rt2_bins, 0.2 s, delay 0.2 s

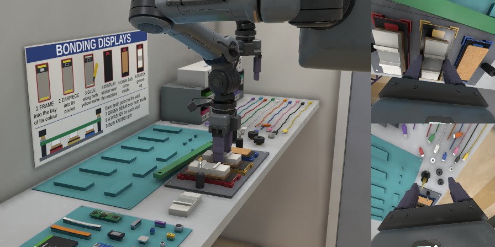R 352 -320 199, 0 0 -100, -81 -59 1, 74. L 305 -2 36, 1 0 -100, 1 -100 0, 52. Base. Camera -133 1186 476, 40 -87 -27, -91 -42 0

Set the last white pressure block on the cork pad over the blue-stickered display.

0 128 128 128 128 128 128 56 128 128 134 128 128 128 113 128 128 128
